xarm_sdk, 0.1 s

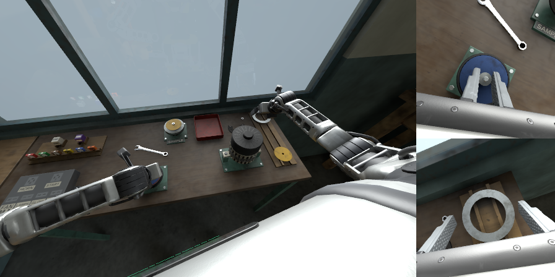R 544 -500 838, 54 -18 -82, -32 -95 0, 108. L 400 115 844, 53 5 -85, 9 -100 -1, 21. Base. Head -20 52. Camera 111 -26 1344, 58 -21 -79, -34 -94 0
right.set_servo_cartesian([544.2, -500.3, 838.2, 179.8, -35.0, -18.3])
right.set_gripper_position(838)
left.set_servo_cartesian([399.6, 114.7, 843.8, -179.4, -32.1, 4.8])
left.set_gripper_position(160)
base.move(0.0, 0.0, 0.0)
head.move(-20.0, 51.9)

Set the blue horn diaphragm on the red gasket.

right.set_servo_cartesian([544.4, -500.5, 838.2, 179.8, -35.0, -18.3])
left.set_servo_cartesian([399.3, 114.8, 841.2, -179.4, -32.0, 4.4])
left.set_gripper_position(322)
